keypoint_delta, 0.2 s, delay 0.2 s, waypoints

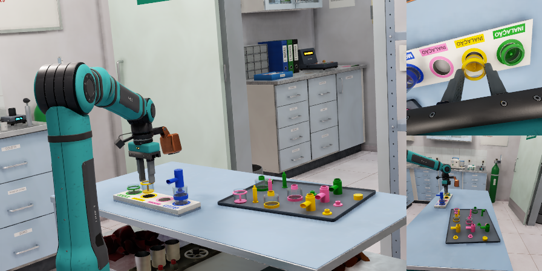R -224 448 1827, 0 100 0, -70 0 71, 38. Camera 530, -1 17 98, 100 8 0

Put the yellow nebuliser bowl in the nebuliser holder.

R501522500502501509498501490
